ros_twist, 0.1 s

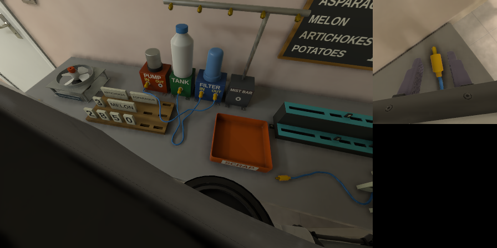R 600 -707 33, -12 -59 -80, -98 19 0, 40. Base. Camera 235 32 558, 52 26 -81, 44 -90 0

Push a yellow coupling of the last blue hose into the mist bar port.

twist: {linear: {x: -0.001, y: -0.003, z: -0.032}, angular: {x: 0.00, y: 0.00, z: 0.00}}
gripper: {position: 0.040}
cmd_vel: {linear: {x: 0.000, y: 0.000}, angular: {z: 0.00}}
